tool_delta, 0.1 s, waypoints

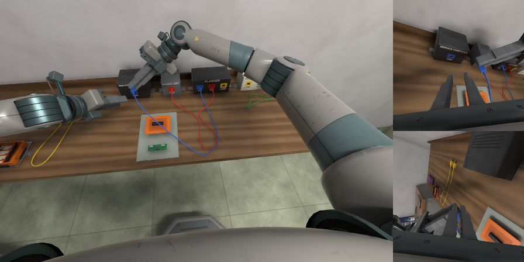R -240 409 495, -77 59 -25, 57 81 17, 7. L -292 443 447, 27 61 74, 86 -50 10, 30. Base. Camera 564, 0 82 57, 100 0 0

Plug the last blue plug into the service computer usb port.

R519517541509514508493 L500501500 B500500500
